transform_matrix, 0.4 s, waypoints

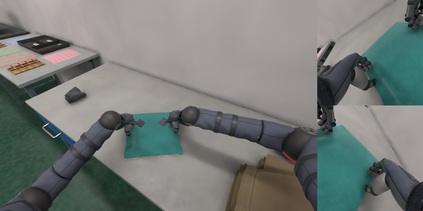R 587 -78 829, 2 1 -100, 97 26 2, 34, tips 15 22 125, 21 71 125, 4 71 125, -13 72 121, -28 74 109. L 569 144 830, 3 -1 -100, -100 9 -3, 33, tips 15 -23 124, 21 -71 125, 4 -71 125, -12 -72 122, -28 -74 109. Base. Head 0 42. Camera 134 0 1389, 74 0 -67, 0 -100 0
right matrix: -0.257 0.966 0.024 0.587 0.966 0.257 0.005 -0.078 -0.001 0.025 -1.000 0.829; gripper: 0.034; thumb: 0.015 0.022 0.125; index: 0.021 0.071 0.125; middle: 0.004 0.071 0.125; ring: -0.013 0.072 0.121; little: -0.028 0.074 0.109
left matrix: -0.088 -0.996 0.026 0.569 -0.996 0.088 -0.006 0.144 0.004 -0.026 -1.000 0.830; gripper: 0.033; thumb: 0.015 -0.023 0.124; index: 0.021 -0.071 0.125; middle: 0.004 -0.071 0.125; ring: -0.012 -0.072 0.122; little: -0.028 -0.074 0.109
base: 0.000 0.000 0.000
head: -0.001 0.731

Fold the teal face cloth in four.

right matrix: -0.248 0.969 0.022 0.588 0.969 0.248 0.006 -0.077 0.001 0.023 -1.000 0.821; gripper: 0.035; thumb: 0.015 0.021 0.125; middle: 0.005 0.072 0.125; ring: -0.013 0.073 0.121; little: -0.028 0.073 0.109
left matrix: -0.094 -0.995 0.026 0.568 -0.996 0.094 -0.006 0.143 0.003 -0.026 -1.000 0.821; thumb: 0.015 -0.024 0.124
base: 0.000 0.000 0.001
